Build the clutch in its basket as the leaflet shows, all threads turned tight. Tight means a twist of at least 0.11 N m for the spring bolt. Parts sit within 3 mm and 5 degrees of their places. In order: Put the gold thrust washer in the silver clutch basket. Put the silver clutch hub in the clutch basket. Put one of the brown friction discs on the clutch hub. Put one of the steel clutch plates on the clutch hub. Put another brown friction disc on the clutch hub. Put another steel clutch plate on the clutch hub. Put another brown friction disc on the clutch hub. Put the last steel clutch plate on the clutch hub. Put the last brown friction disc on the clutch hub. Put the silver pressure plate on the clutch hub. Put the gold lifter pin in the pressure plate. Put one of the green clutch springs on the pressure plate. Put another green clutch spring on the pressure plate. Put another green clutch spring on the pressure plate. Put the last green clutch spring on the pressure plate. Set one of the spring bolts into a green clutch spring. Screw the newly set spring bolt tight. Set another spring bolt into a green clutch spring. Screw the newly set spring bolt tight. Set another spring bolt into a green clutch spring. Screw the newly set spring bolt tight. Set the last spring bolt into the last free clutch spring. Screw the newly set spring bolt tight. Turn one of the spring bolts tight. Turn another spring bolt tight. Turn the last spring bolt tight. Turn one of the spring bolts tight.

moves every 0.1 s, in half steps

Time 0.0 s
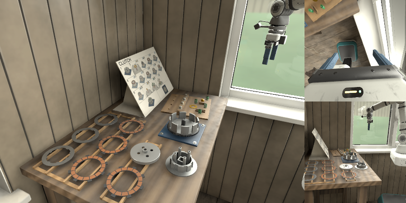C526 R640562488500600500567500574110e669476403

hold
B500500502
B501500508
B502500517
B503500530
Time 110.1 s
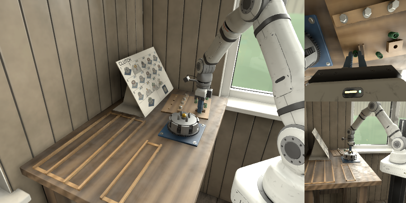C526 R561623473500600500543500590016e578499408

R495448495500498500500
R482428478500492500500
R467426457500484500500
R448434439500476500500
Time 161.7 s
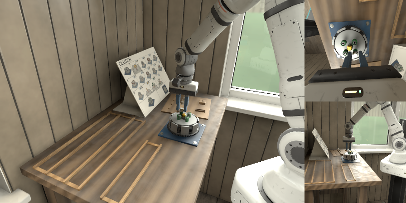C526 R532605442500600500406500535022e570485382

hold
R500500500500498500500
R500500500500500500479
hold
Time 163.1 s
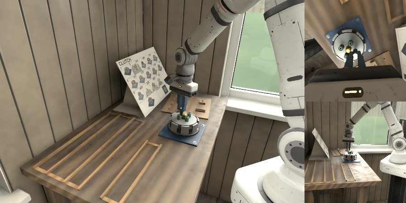C526 R532604442500600500438500579013e570485382

R502500500500620500500
R500500500500620500500
R500500498500618500500
R500500498500618500500
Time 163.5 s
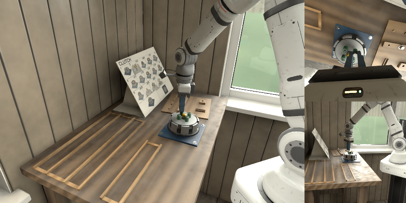C526 R532604442500600500517500599013e570485382

R500500498500620500500
R500500498500620500500
R500500498500618500500
R500500498500618500500
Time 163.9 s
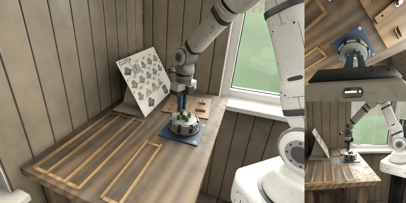C526 R532604442500600500585500553013e570485382

R500502498500620500500
R500502498500620500500
R500500498500618502500
R499500496500618502500
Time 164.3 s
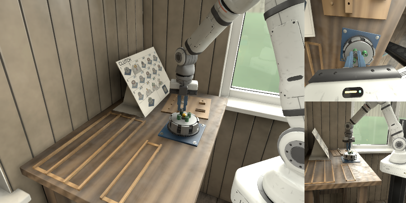C526 R532604442500600500596500473013e570485382

R498500498500620502500
R498500498500620500500
R498500498500618500500
R498500498500618502500
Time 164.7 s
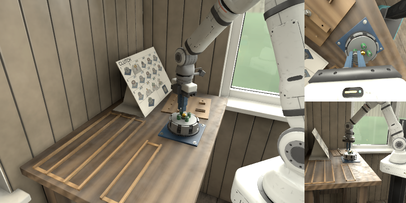C526 R532605442501600500544500410013e570485382

R498500498500618502500
R498500498500620502500
R498500498500620500500
R498500500500616500500
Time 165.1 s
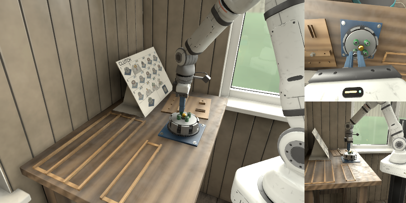C526 R532605442500600500463500407013e570485382

R498500500500596500500
R498500500500572500510
R498500500502540500509
R498500500502516500500
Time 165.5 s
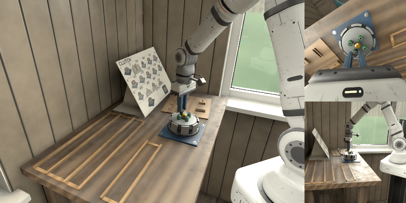C526 R532605442500600500427500431022e570485382

hold
hold
hold
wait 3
R500500500498454500500
